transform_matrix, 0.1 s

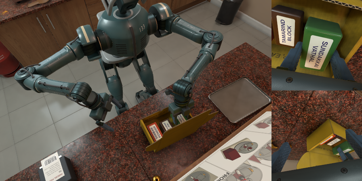R 445 -230 160, 30 40 -87, -79 62 1, 110. L 553 67 71, 27 -1 -96, 0 100 -1, 54. Base. Camera 778 -242 849, -52 19 -84, 41 91 -5
right matrix: -0.536 -0.788 0.304 0.445 -0.680 0.616 0.397 -0.230 -0.500 0.006 -0.866 0.160; gripper: 0.110
left matrix: -0.962 -0.004 0.273 0.553 -0.007 1.000 -0.009 0.067 -0.273 -0.011 -0.962 0.071; gripper: 0.054
base: 0.000 0.000 0.000

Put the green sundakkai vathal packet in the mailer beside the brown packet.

right matrix: -0.535 -0.788 0.305 0.444 -0.680 0.616 0.398 -0.230 -0.501 0.006 -0.866 0.161
left matrix: -0.962 -0.006 0.272 0.553 -0.009 1.000 -0.009 0.066 -0.272 -0.011 -0.962 0.046; gripper: 0.050
